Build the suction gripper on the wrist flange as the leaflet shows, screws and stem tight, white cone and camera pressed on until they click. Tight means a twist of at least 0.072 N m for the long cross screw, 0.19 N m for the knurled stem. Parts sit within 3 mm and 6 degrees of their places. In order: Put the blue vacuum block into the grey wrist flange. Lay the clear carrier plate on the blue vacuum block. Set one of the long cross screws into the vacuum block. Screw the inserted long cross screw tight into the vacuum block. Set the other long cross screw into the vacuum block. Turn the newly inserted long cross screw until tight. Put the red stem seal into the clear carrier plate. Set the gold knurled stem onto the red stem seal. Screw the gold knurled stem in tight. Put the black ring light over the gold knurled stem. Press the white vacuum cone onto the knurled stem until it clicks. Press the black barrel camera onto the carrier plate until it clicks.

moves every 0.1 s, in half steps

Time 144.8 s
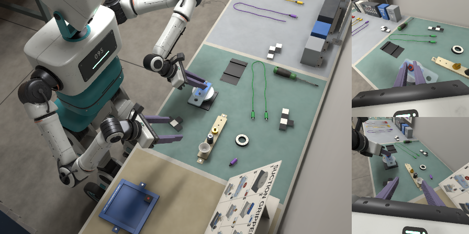C554 R483765431566563541552500415080e392781398 L512786498571569515521500402020e500709547

L500510498
L500508500
L500506500
hold
hold
L500500500500500500536
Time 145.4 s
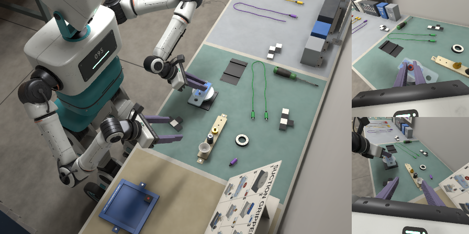C554 R483765431566563541552500415080e392781398 L513788498571569515521500402020e500710546

hold
hold
hold
hold
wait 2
L500494500
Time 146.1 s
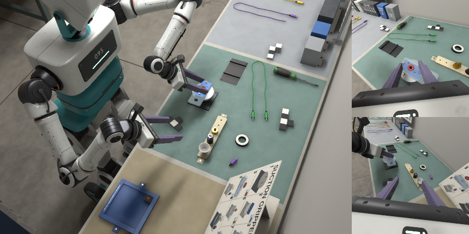C554 R483765431566563541552500415080e392781398 L512788498571569515521500402056e500710546

L500486500
L501478496500498502500
L502472490499498504500
L504474478496496509500
L508484469493492517500
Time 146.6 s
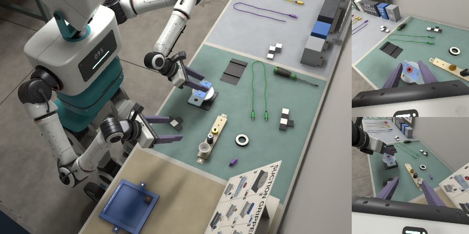C554 R483765431566563541552500415080e392781398 L513782495568572515523499403056e500707548

L510498455490488523500
L510508445489486526500e499504482
L509510439489486526500
L510510437487488526500
L511510439487488528500
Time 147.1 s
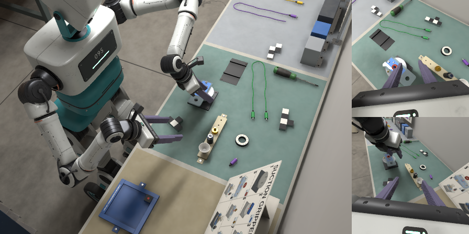C554 R483765431566563541552500415080e392781398 L516783480546587515536497407056e500709543

L511510439487486528500
L511510439487486528500
L510508437487486526500
L509508439487486526500
L509508439487488526500
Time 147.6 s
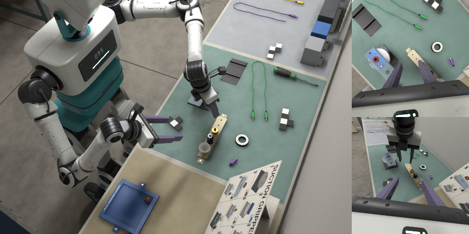C554 R483765431566563541552500415080e392781398 L519785463519598508550498413056e499715532

L510508443487488524500
L509510451488488520500
L507510463491492515500
L504510476494496509500
L502508490
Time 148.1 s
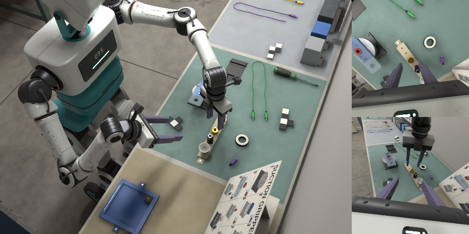C554 R483765431566563541552500415080e392781398 L521788451500600501557501418056e496721522

L503506496
hold
hold
hold
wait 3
L500500502
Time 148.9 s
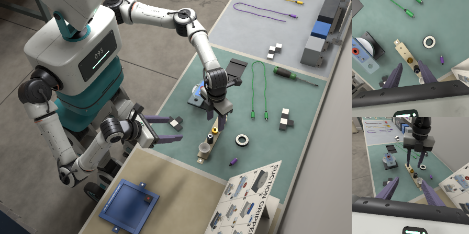C554 R483765431566563541552500415080e392781398 L521789451500600500557500418056e496721522

hold
hold
hold
L500504500500498500495
L500510500
L500520502
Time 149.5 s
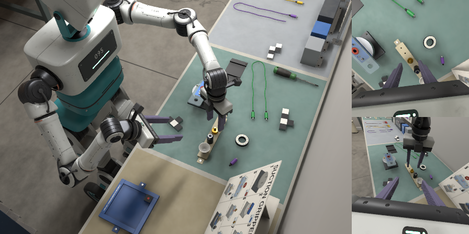C554 R483765431566563541552500415080e392781398 L521790451500600500558500418051e496722522

L500528502500500502495
L500534502
L500536500500500500496
L500534500
L500530500
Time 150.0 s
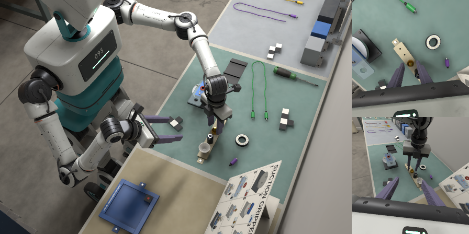C554 R483765431566563541552500415080e392781398 L521799451500600500558500419042e496726522

L500524500
L500518500
L500512500
L500506500
hold
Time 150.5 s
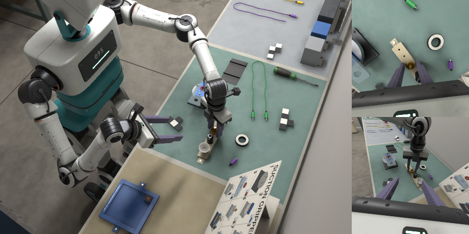C554 R483765431566563541552500415080e392781398 L521803451500600500558500419042e496729522

hold
hold
L498500500
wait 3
L500500500500500500494
hold
hold
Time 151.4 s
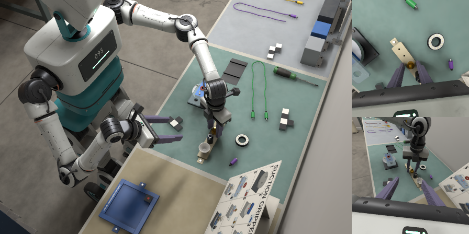C554 R483765431566563541552500415080e392781398 L520803451500600500558500419042e496729522

hold
L500500500500500500494
hold
L500498500500500500494
hold
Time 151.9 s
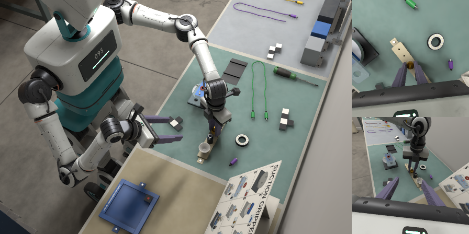C554 R483765431566563541552500415080e392781398 L521803451500600500558500419025e496729522

L500500500500500500494
hold
L500496500500500500494
L500490500
L500480500
L500468500
L499456504
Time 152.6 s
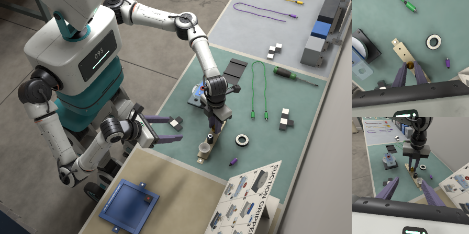C554 R483765431566563541552500415080e392781398 L521798451500600500558500419025e497726522

L498448510500498500500
L494444523500492500500
L490446541500486500500
L489452561500482502500
L486460577502480502500
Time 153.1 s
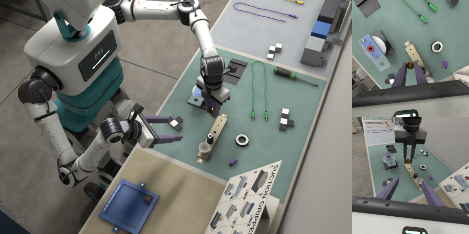C554 R483765431566563541553500415080e392781398 L518784462500600499567499426025e500719534

L482470588502478502500
L481480592502476502500
L481488594502476502500
L481496592502476502500
L483502582502478500500e493498582
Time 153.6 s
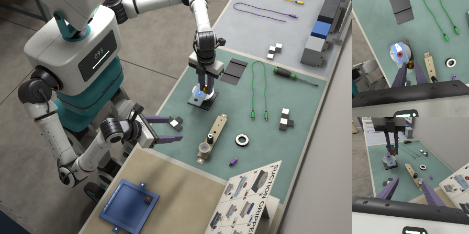C554 R483765431566563541553500415080e392781398 L513780488501600499582499443025e502716560

L485508568502482500500e490496567
L491512551502488502500
L494512531502492502500
L497510516
L499508506
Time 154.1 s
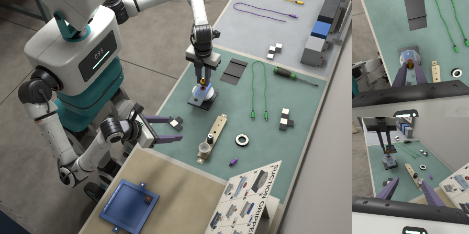C554 R483765431566563541552500415080e392781398 L511782498500600500587500450025e500717572

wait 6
L500500500
L500502500
L500504500
L498506500
L498510500
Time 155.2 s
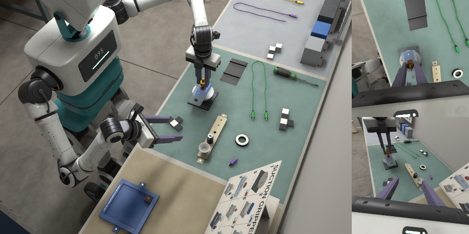C554 R483765431566563541552500415080e392781398 L511783498500600500587500450025e500717572

L500512500
L500512500
L500510500
L500510500
L500508500
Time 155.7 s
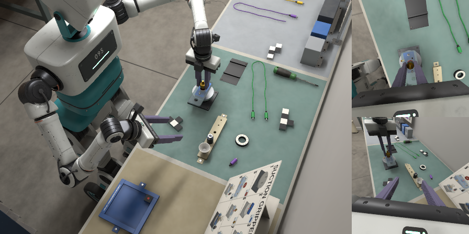C554 R483765431566563541552500415080e392781398 L511787498500600500587500450025e500719572

L500506500
L500504500
hold
hold
L500502500500544500500
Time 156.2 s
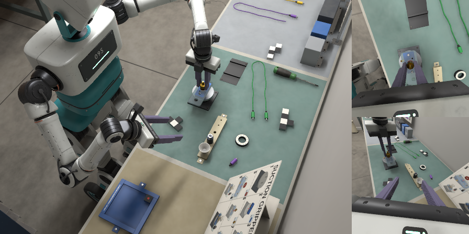C554 R483765431566563541552500415080e392781398 L511787497500600500584500446025e500719572

L500504500500588500500
L500504500500600500500
L500504500500602500500
L500504500500604500500e500498502
L500504500500604500500
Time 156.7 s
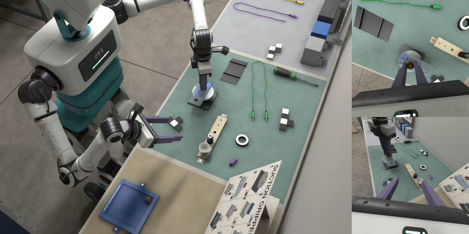C554 R483765431566563541552500415080e392781398 L511787497500600500502500400025e500720572

L500504500500602500500
L500504500500602500500
L500504500500604500500
L500504500500604500500
L500504500500602500500
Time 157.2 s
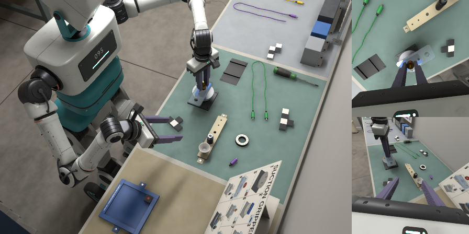C554 R483765431566563541552500415080e392781398 L511787498500600500418500443025e500722572

L500504500500602500500e500500502
L500504500500604500500
L500504500500604498500
L500504500500602498500
L500504500502602500500
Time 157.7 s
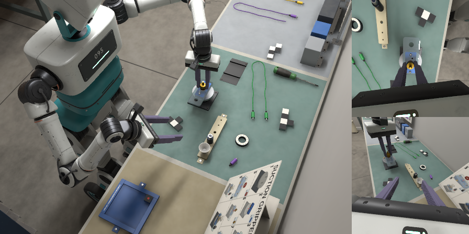C554 R483765431566563541552500415080e392781398 L511788498500600500407500537025e500722572

L500504500502604500500e500498498
L500504500500604500500
L500504500500602500500
L500502500502602500500
L500502500502604500500
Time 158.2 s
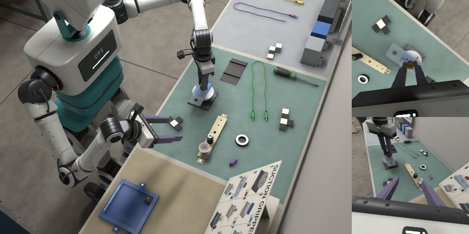C554 R483765431566563541552500415080e392781398 L511788497500600500480500598025e500723572

L500502500500604500500
L500502500500602500500e500500502
L500502500502602500500
L500502500500602500500
L500502500500602500500
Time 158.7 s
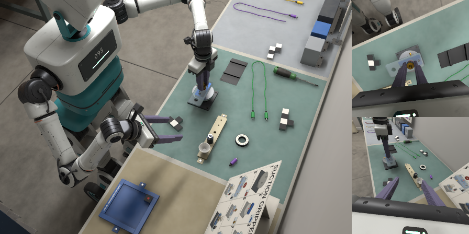C554 R483765431566563541552500415080e392781398 L511788497500600500571501570025e500724572

L500502500500602498500
L500502500500596498500e500498502
L500502500500558500500
L500502500502518500500
hold
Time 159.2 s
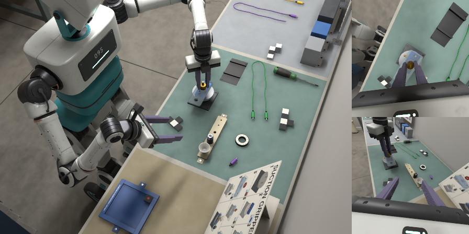C554 R483765431566563541552500415080e391781398 L511788497500600500598500522025e500724572

L500502500500500500500
hold
L500504500500500500510
L500504500500500500509
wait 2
L500500500500492500500
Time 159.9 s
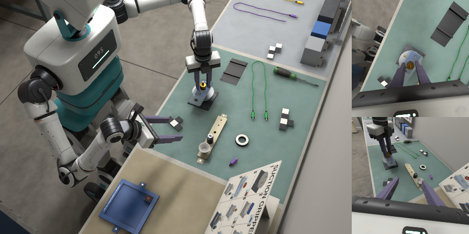C554 R483765431566563541552500415080e391781398 L511788497500600500598500522034e500724572

L500498500500454500500
L500498500500414500500
L500500500500398500500
L500500500500396500500e500494500
Re506502501 L500498500500394500500
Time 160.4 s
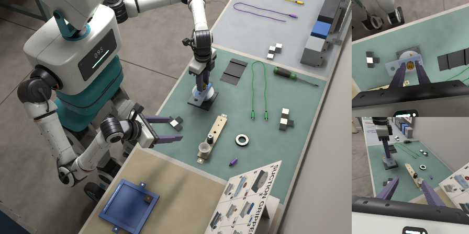C554 R483765431566563541552500415080e391780398 L511788498500600500549500587034e500724572

L500498498498394500500e500496502
Re504502501 L502500500500396500500
L500500500500396500500e500494502
L500502500500394500500
L500498500500394500500
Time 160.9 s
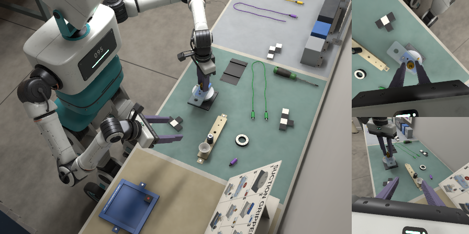C554 R483765431566563541552500415080e391780399 L511788497500600500451500587034e500723572

L500502502500396500500
L500500500498396500500e498492500
L500500500498396500500
L500498500500394500500
L500498500500394500500
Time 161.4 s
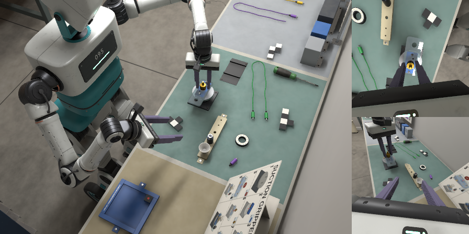C554 R483765431566563541552500415080e393782398 L511788498500600500400500504034e500722572

L500500500498396500500
L500500500498396500500
L500500500500396500500e500492500
L500500500500396500500
L500500498500394500500
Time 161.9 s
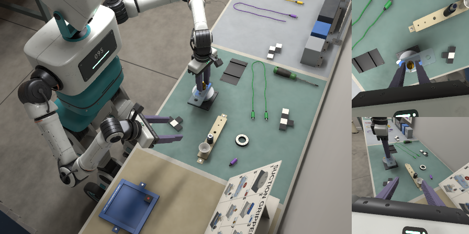C554 R483765431566563541552500415080e392781398 L511788497500600500444500417034e500721572

L500502500500394500500
L500500500500396500500
L500500500500396500500e499494504
L500500500498394500500
L500500500500394500500
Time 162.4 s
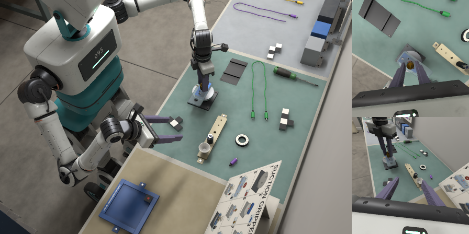C554 R483765431566563541552500415080e392781398 L511788497500600500541500409034e500720572

L500500500500404500500
L500498500500442500500
L500498500500480500500
L500500500
hold
hold
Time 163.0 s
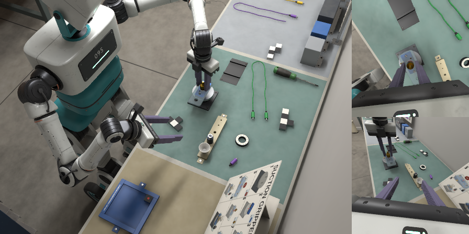C554 R483765431566563541552500415080e392781398 L511788497500600500571500429034e500720572

hold
L500500500500500500485
hold
hold
hold
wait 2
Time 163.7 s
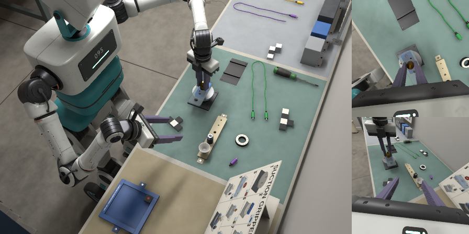C554 R483765431566563541552500415080e392781398 L511788497500600500571500430025e500720572

L500500500500524500500
L500500500500566500490e500498502
L500500500500594500500
L500500500500602500500
L500500500500602500500
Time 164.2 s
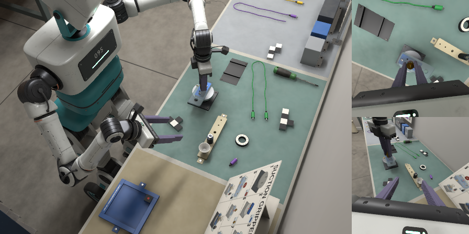C554 R483765431566563541552500415080e391781398 L511788497500600500505500400025e500721572

L500500500500602500500e500500502
L500500500500604500500
L500500500500604500500
L500500500500602500500
L500500500500602498500
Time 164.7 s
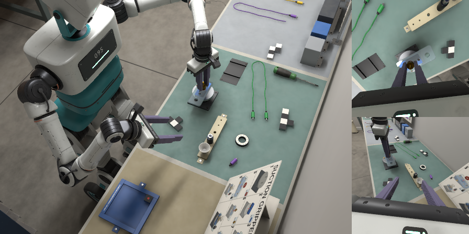C554 R483765431566563541552500415080e391781398 L511788497500600500419500441025e500722572

L500500500500604498500e500498500
L500500500502604500500
L500500500502602498500
L500498500500602498500
L500498500500604500500
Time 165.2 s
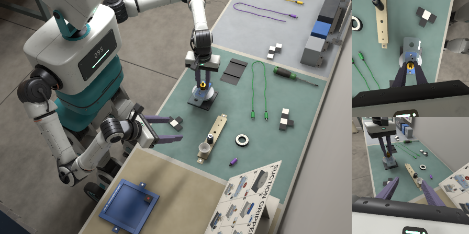C554 R483765431566563541552500415080e391781399 L511788498500600500407500536025e500722572

L500498500500604500500
L500498500500602500500e498496500
Re507504497 L500498500500602500500
L500498500500602500500
L500498500500604500500
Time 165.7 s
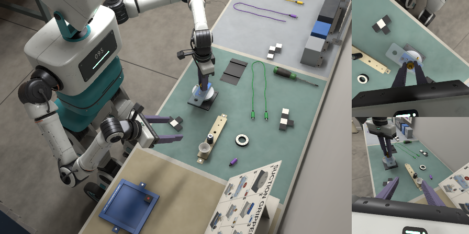C554 R483765431566563541552500415080e392781398 L511788497500600500479500598025e500722572

L500498500500604498500
L500498500500602498500
L500498500502602500500
L500498500502604500500
L500498500500604498500
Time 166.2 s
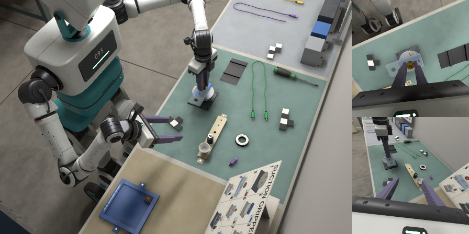C554 R483765431566563541552500415080e392781398 L511788497500600500571500570025e500724572

L500498500500602498500
L500498500500578500500
L500498500500538500500
hold
hold
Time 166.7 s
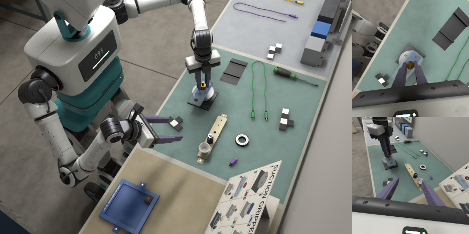C554 R483765431566563541552500415080e392781398 L511788497500600500595500531025e500725572

hold
hold
hold
L500496500
hold
hold
L500496500500500498510
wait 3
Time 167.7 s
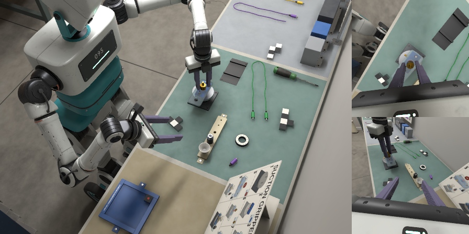C554 R483765431566563541552500415080e392781398 L511787497501600500595500531035e500724572

L498502500500476500500e500494500
L500502500500434500500
L500500500500406502500
L500502500500398502500
L500500500500396500500e500496502
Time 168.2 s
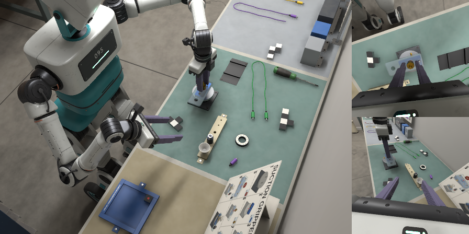C554 R483765431566563541552500415080e391781398 L511788497500600500549500587035e500724572

L500500500500396500500
L500500500500398500500
L500502500500398500500e499496504
L500500500498398500500
L498500502498398500500
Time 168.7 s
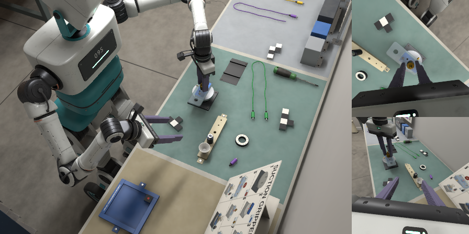C554 R483765431566563541552500415080e391781398 L511788497500600500454500589035e500723572

L500500502500396500500
L500500500500396502500e498490498
Re505502497 L500500498500398502500
L500498500500398500500
L498500500498398500500
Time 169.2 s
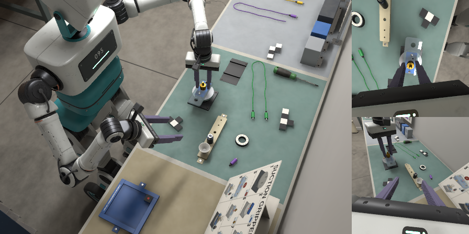C554 R483765431566563541552500415080e392781398 L510788497500600500400500510035e500720572

L500504500498396500500
L502500500500396500500
L500500500500398500500
L500500500500398500500
L500500500500398500500
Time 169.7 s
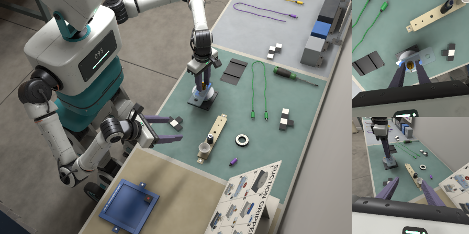C554 R483765431566563541552500415080e392781398 L511788497500600500438500422035e500721572

L500500500500398500500
L500500500500396500500
L500500500500396500500
L500500500500398500500e500494502
L500500500500398500500
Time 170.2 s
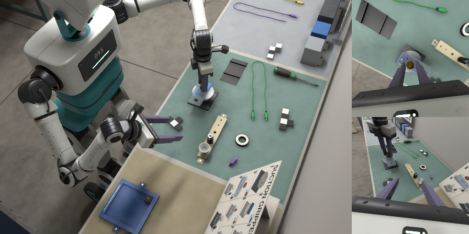C554 R483765431566563541552500415080e392781398 L511788497500600500532500405035e500721572

L500500500500396500500
L500500500500420500500
L500500500500464500500
hold
hold
hold
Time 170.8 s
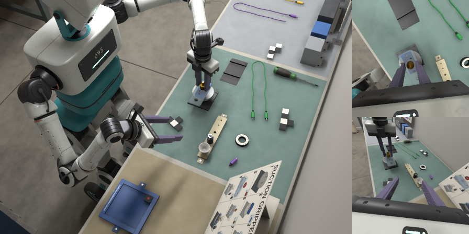C554 R483765431566563541552500415080e391781398 L511788497500600500571500429035e500720572

hold
hold
L500502500
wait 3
L500500500500500500484
hold
hold
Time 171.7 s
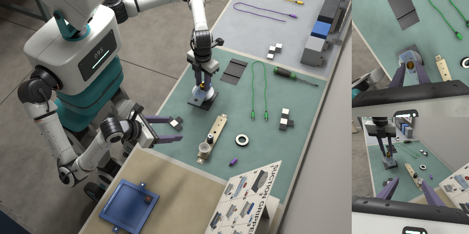C554 R483765431566563541552500415080e391781398 L511788497500600500571500429031e500721572

hold
hold
hold
L500500500500524500500
L500500500500566500490e499498504
L500500500500594500500
